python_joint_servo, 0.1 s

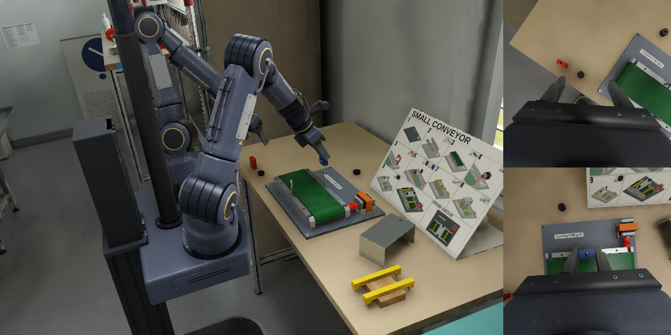R joints -47 44 -10 100 -50 37 -104, 493 48 171, 49 -2 -87, 0 -100 2, 29. L joints -21 -1 -16 142 109 -37 89, 338 272 175, 40 23 -89, 50 -87 0, 82. Torso joints 577. Base. Camera -58 -1027 789, 24 85 -47, 94 -33 -11
right.servo_j([-0.817, 0.763, -0.170, 1.744, -0.877, 0.639, -1.812])
right.gripper.move(0.029)
left.servo_j([-0.367, -0.024, -0.278, 2.485, 1.910, -0.639, 1.553])
left.gripper.move(0.082)
torso.move(0.577)
base.move(0.000, 0.000, 0.000)

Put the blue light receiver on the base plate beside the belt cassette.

right.servo_j([-0.821, 0.787, -0.188, 1.760, -0.901, 0.601, -1.777])
right.gripper.move(0.000)
